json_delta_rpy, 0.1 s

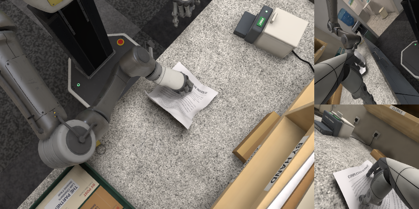R 495 34 25, 20 10 -98, 91 36 22, 40, tips 12 12 134, 16 89 136, 7 47 80, -11 44 71. L 348 233 126, 26 -1 -96, -6 100 -2, 73, tips 9 10 133, 17 -112 134, 6 -47 80, -11 -43 72. Camera 623 -233 953, -15 17 -97, 75 66 -1

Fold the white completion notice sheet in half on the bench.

{"right": {"position": {"x": 2.2, "y": -0.9, "z": -0.2}, "rotation": {"roll": -0.2, "pitch": 0.3, "yaw": -2.0}, "grip": 0.44, "thumb": {"thumb_x": -0.3, "thumb_y": -1.7, "thumb_z": 0.0}, "index": {"index_x": 0.0, "index_y": 2.9, "index_z": 0.0}}}
